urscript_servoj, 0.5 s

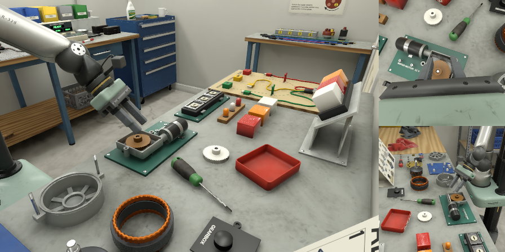R joints -51 -2 8 126 -47 29 -110, 344 360 100, 59 28 -76, 44 -90 0, 38. Torso joints 365. Base. Camera 784 -44 415, -50 72 -48, 82 57 0
servoj([-0.8987, -0.0373, 0.1389, 2.2006, -0.8275, 0.5051, -1.9166])
rq_move(167)
set_torso([0.365])
set_base([0.000, 0.000, 0.0000])

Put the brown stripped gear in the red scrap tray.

servoj([-0.9152, 0.0238, 0.1835, 2.2789, -1.0735, 0.4602, -1.6158])
